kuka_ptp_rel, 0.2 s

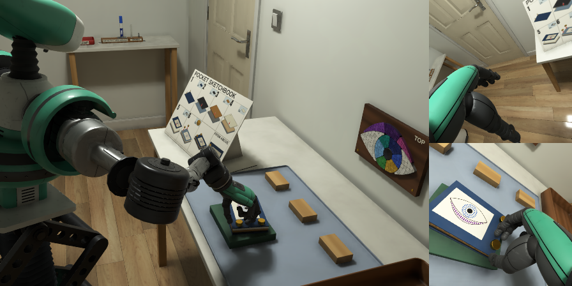R joints 79 99 -93 132 -142 65 -92, 396 -414 76, -1 0 -100, 78 -62 -1, 32, tips 15 23 125, 24 70 126, 6 70 125, -10 40 66, -22 40 59. L joints 7 76 51 113 84 -104 12, 383 457 387, 0 0 -100, -100 0 0, 96, tips 15 12 123, 21 -106 124, 4 -106 125, -13 -107 122, -28 -104 102. Torso joints 222. Base. Camera -329 -978 771, 66 60 -45, 69 -72 3

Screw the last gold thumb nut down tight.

R: PTP_REL {A1 -1.98, A2 4.79, A3 0.72, A4 -2.75, A5 8.19, A6 -18.10, A7 -25.63}
R: GRIP(32.1)
L: PTP_REL {A1 -0.03, A2 -0.01, A3 -0.06, A4 0.02, A5 -0.03, A6 0.05, A7 0.01}
